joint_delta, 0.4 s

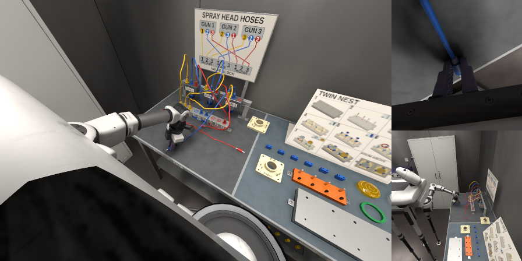R joints -97 103 109 110 90 86 19, 503 367 15, -29 16 -94, -50 -86 0, 13. Torso joints 666. Base. Camera 236 42 595, 56 36 -75, 53 -85 0

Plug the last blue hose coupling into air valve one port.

R463512441488451489552487 B500500500
